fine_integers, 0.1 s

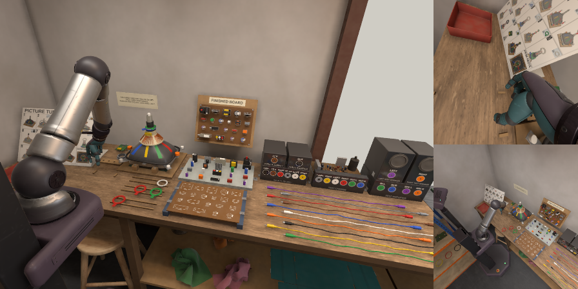R 501 230 82, -25 -9 -96, 44 87 -20, 45, tips 15 5 124, 15 86 125, 6 43 74, -10 40 66, -22 39 60. Base. Camera -336 -544 708, 87 16 -46, 20 -98 3
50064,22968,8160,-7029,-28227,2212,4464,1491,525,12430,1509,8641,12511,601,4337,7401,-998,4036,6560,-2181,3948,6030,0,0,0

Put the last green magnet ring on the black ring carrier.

48994,19094,7955,-11734,-26494,1235,2789,1492,1775,12430,1509,7333,12517,589,4353,7336,-1001,4042,6531,-2136,3952,6058,-1,-16,1
